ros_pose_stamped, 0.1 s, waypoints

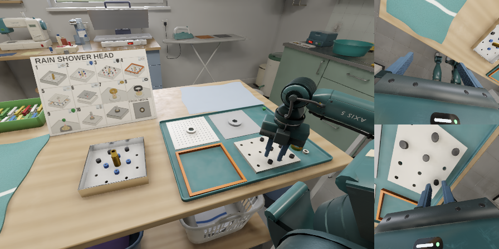R 266 -485 52, 0 -1 -100, -91 -42 0, 25. L 480 244 253, 0 0 -100, 0 -100 0, 110. Base. Head -35 36. Camera 101 -50 443, 67 -46 -59, -57 -82 0
right_pose: {position: {x: 0.2662, y: -0.4854, z: 0.0520}, orientation: {x: 0.843, y: -0.537, z: 0.004, w: 0.005}}
right_gripper: {position: 0.0255}
left_pose: {position: {x: 0.4804, y: 0.2443, z: 0.2535}, orientation: {x: -1.000, y: -0.001, z: 0.000, w: 0.000}}
left_gripper: {position: 0.1100}
base: {forward: 0.0000, left: 0.0000, turn_left: 0.000}
head: {pan: -0.602, tilt: 0.626}

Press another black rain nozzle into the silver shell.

right_pose: {position: {x: 0.2671, y: -0.4836, z: 0.0296}, orientation: {x: 0.843, y: -0.537, z: 0.003, w: 0.004}}
left_pose: {position: {x: 0.4807, y: 0.2436, z: 0.2531}, orientation: {x: -1.000, y: -0.001, z: 0.000, w: 0.000}}
base: {forward: 0.0000, left: 0.0003, turn_left: 0.000}
head: {pan: -0.599, tilt: 0.628}
